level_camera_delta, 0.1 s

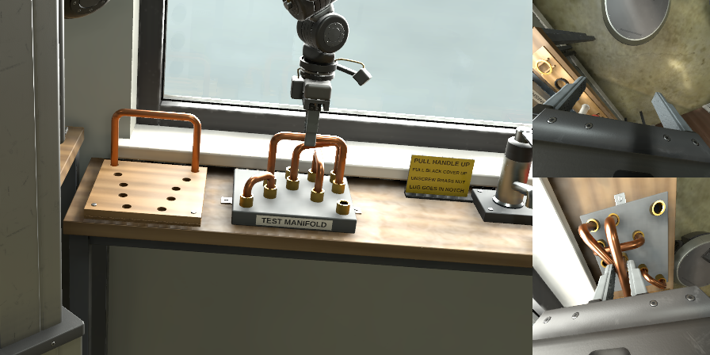R 135 570 1465, 0 100 0, 1 0 -100, 22. L -548 398 1056, 0 100 0, -68 0 -73, 110. Camera 1445, 4 41 91, 100 -9 0

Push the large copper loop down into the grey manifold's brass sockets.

R500500500500500500510 L500500501500500500500
